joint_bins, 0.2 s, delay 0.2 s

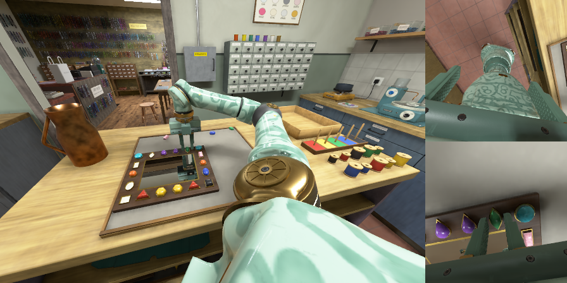R joints 69 88 -51 107 -133 128 26, 370 -491 1106, 1 0 -100, -80 -59 -1, 26. L joints 148 23 -92 87 -95 141 -162, 337 90 1392, 0 0 -100, 0 -100 0, 110. Torso joints 368. Base. Head -68 32. Camera 90 -83 1427, 33 -79 -52, -92 -38 0

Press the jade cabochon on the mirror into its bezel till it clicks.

130 127 129 128 125 134 125 59 128 128 128 128 128 128 128 255 128 128 128 128 128 128
